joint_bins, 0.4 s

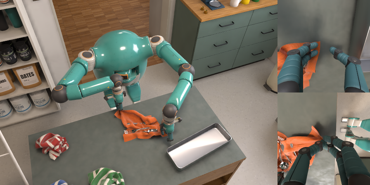R joints 113 64 -70 135 95 -89 -84, 370 -110 897, 9 0 -100, -100 -1 -9, 0, tips 0 0 144, 12 6 143, -12 0 146. L joints 119 41 -81 62 -82 89 50, 629 90 887, 0 0 -100, 100 5 0, 31, tips 0 24 145, 12 -23 147, -12 -23 147. Torso joints 382. Base. Camera 1274 -280 2101, -62 20 -76, 32 95 -1

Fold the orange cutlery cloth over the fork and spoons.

128 128 128 128 128 128 128 0 128 128 128 128 128 128 128 128 128 136 133 131 130 130 136 125 61 128 128 128 128 128 128 128 128 128 128 128 128 128
